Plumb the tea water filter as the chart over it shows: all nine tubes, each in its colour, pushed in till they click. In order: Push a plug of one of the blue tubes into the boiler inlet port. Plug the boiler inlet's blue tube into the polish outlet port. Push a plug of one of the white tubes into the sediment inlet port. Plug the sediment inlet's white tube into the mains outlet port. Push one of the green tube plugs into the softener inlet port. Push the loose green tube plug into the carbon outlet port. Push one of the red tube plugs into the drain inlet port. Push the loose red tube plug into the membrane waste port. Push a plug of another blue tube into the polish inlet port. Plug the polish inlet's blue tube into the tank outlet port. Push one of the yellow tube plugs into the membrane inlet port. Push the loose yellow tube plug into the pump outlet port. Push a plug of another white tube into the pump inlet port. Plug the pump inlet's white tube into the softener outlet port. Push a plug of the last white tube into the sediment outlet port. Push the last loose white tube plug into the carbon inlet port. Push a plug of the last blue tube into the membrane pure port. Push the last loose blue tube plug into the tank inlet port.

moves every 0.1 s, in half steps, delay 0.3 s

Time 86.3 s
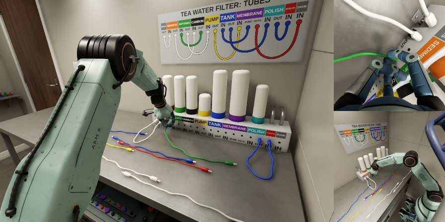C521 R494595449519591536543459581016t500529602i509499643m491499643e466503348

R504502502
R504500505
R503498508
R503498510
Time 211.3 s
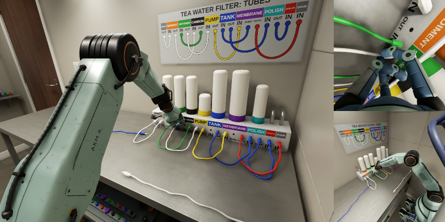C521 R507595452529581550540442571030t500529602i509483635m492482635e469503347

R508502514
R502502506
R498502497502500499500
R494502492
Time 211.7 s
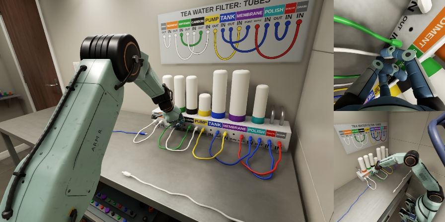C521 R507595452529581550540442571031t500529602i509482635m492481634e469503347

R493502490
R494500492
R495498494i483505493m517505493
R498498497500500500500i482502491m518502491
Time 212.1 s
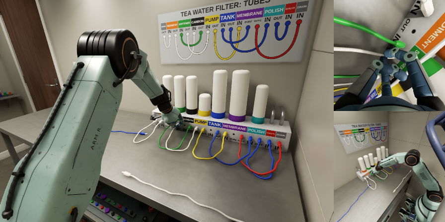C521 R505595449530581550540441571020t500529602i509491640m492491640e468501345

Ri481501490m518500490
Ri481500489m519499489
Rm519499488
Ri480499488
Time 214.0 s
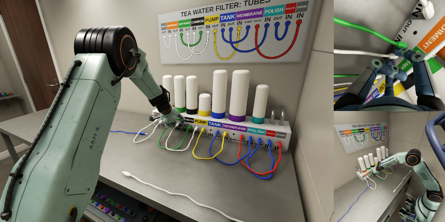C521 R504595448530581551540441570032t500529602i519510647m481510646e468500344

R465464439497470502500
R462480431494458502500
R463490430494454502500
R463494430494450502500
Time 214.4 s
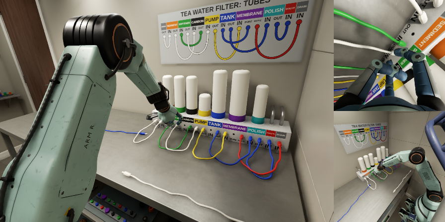C521 R500590441525581552534442574032t500529602i518510647m482511646e467495338

R463498433493448500500
R461500434491444502500
R455498422491434502500
R446498410490426500500
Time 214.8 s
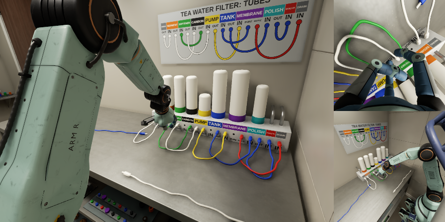C521 R492588426505584554506445583032t500529602i518511647m482511646e465487325

R440498405490420497500
R441500407490420497500
R441500407490420497500
R440500405491420494500
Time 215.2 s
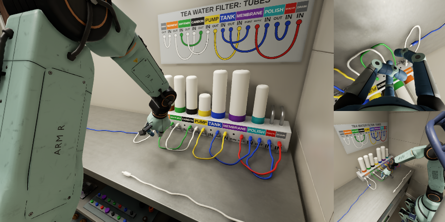C521 R480588408481587545463451579032t500529602i518511647m482511646e464483316

R438506406491426494500
R440512412494436495500
R452518431495458496500
R466522451496478498500
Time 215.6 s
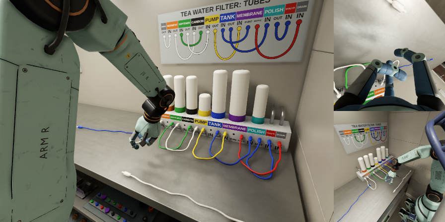C521 R467588388464590524423457547032t500529602i518511647m482511646e461480309

R481516471497490500500
R494506489
hold
hold
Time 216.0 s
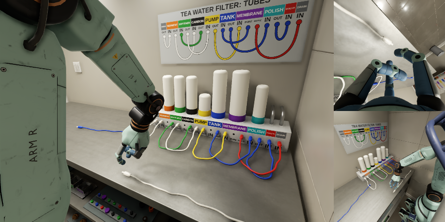C521 R458592374461591512412460526032t500529602i518511647m482511646e458479304

hold
R511518487500502500500
R521536475500504500500
R521544477500504500500
R514542485500504500500
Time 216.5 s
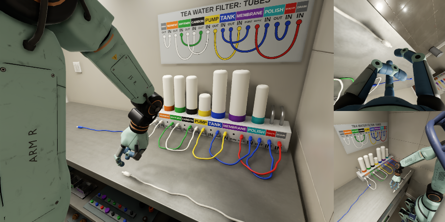C521 R457592373461591511412460526032t500529602i518511647m482511646e458479304

R505534494
R502522499
R500512500
R500506500
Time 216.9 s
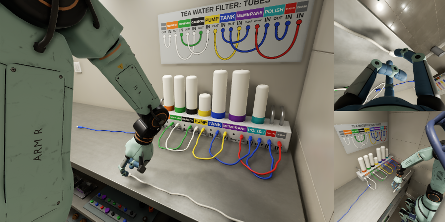C521 R461600369461591512413459528032t500529602i518511647m482511646e460480307

hold
hold
hold
hold
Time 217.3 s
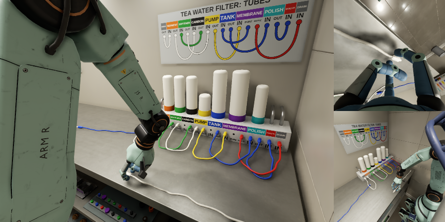C521 R461604368461591512413459528032t500529602i518511647m482511646e461480310

R499500498
R499498498
hold
hold
hold
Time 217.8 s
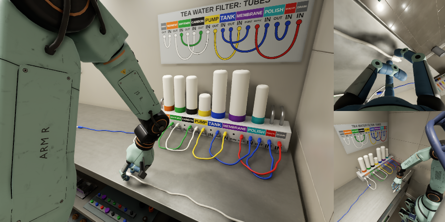C521 R461604368461591512413459528032t500529602i518511647m482511646e461480310

Ri486491496m515491495
Ri483490493m517490493
Ri483490492m517490493
Ri484491490m517491490
Ri481491486m519493488
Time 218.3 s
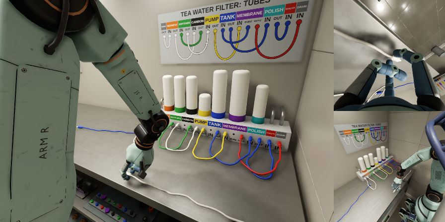C521 R461604368461591512413459528022t500529602i512507645m488507645e461480309

hold
Ri482495488m517498490
Ri483497489m516499490
Rm516499491
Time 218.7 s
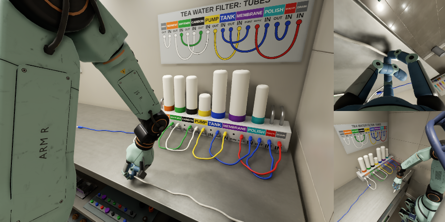C521 R461604368461591512413459528013t500529602i508499642m493498642e461480309

Ri484497490m515499491
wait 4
Ri507505502m491505503
Ri510506499m490506499
hold
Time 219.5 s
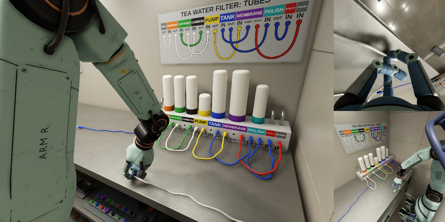C521 R461604368461591512413459528014t500529602i508498642m493497642e461480309

Ri512508501m488508501
Ri506507504m493508504
Ri502505505m497506505
Ri498503503m501504503
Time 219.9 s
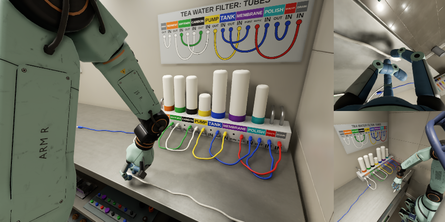C521 R461604368461591512413459528024t500529602i516504641m485502641e461480309

Rm502501502
Rm502501501
hold
hold
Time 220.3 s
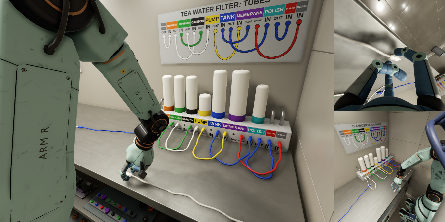C521 R461604368461591512413459528033t500529602i520510646m480510646e461480309

R501502502
R501504502
R501504502
hold
hold
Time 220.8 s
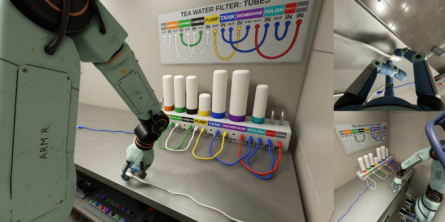C521 R461604368461591512413459528032t500529602i519510646m482511647e461480310

hold
Ri491495501m508495500
Ri483491493m518490492
Ri482490492m518490491
Ri480489487m520489487
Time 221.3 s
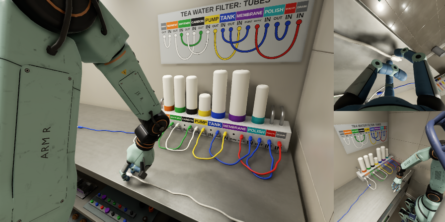C521 R462604369461591512413459528032t500529602i519510646m482511647e461481310

Ri479492486m521492486
Ri479494487m522495487
Ri479497488m521498487
Rm521499489
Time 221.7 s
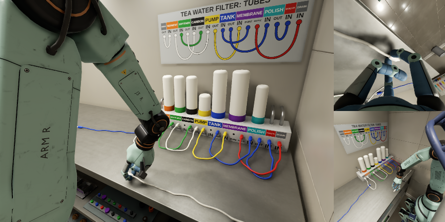C521 R461604369461591512413459528020t500529602i512503645m488502644e461481310

hold
hold
Ri510506499m490506499
hold
